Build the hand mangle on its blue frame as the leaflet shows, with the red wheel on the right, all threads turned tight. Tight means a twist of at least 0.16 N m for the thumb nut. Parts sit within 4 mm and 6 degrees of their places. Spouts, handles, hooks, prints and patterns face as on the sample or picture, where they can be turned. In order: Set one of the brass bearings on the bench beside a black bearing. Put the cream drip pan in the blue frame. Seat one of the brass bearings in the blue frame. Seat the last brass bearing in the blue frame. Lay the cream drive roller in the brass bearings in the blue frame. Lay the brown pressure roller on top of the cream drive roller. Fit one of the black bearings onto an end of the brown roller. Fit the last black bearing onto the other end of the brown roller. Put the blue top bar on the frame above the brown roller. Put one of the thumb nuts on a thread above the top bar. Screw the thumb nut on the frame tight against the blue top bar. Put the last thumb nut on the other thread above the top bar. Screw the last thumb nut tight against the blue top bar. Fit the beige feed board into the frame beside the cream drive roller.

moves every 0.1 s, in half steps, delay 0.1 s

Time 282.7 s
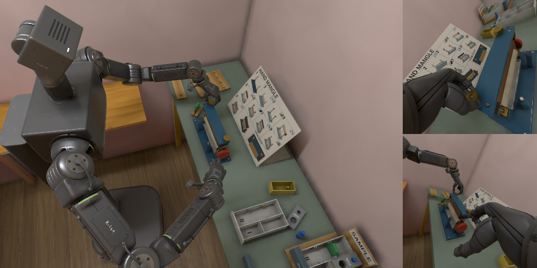C557 R512738361484590540544470585067t513500605i520579606m505579606r492534555l482533550e461692270 L518756464500600500405500533020t516477604i519445605m503446605r491464547l482465542e423722474

L498498501500510500500
L498498501500510500500t491472488
L498498501500510500500
L498498501500508500500t490472487
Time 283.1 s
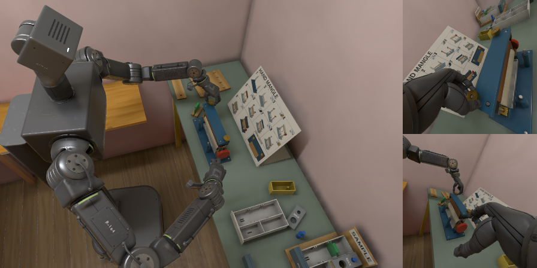C557 R512738361484590540544470585067t513500605i520579606m505579606r492534555l482533550e461692270 L518756464500600500407500536020t516477604i520445605m503446605r491464547l482465542e423722474

L498498501500508500500
L498498501500508500500
L498498501499510498500t489472487
L498498501499510498500
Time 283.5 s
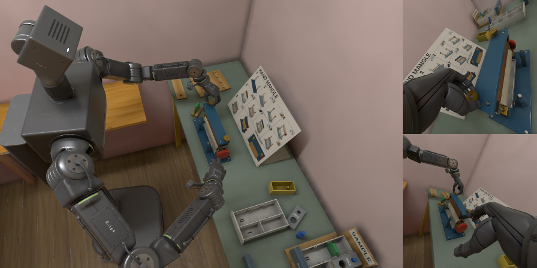C557 R512738361484590540544470585067t513500605i520579606m505579606r492534555l482533550e461692270 L518756464500600500408500540020t515478604i520445605m503445605r491464547l482465542e423721475

L498498501500510500500
L499498503500508500500
L499498503500508500500
L499498503500510500500
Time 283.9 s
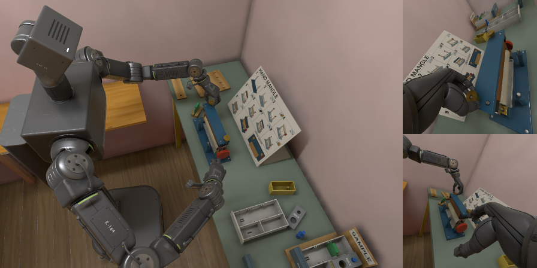C557 R512738361484590540544470585067t513500605i520579606m505579606r492534555l482533550e461693270 L518756464500600500410500544020t513478604i520446605m503445606r491464547l482465542e424721475

L499498503500510500500
L499498503500510500500
L499498503500510500500
L499498503500514500500
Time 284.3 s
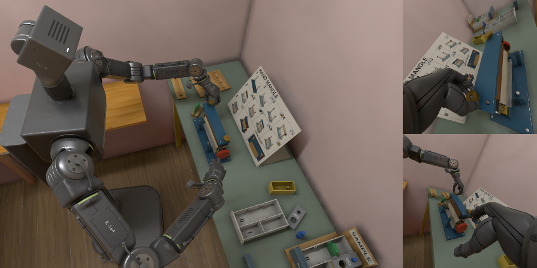C557 R512738361484590540544470585067t513500605i520579606m505579606r492534555l482533550e461693270 L518756464500600500412501548020t514478604i520446605m503445606r491464547l482465542e424720475

L498500501500498500500
hold
hold
hold
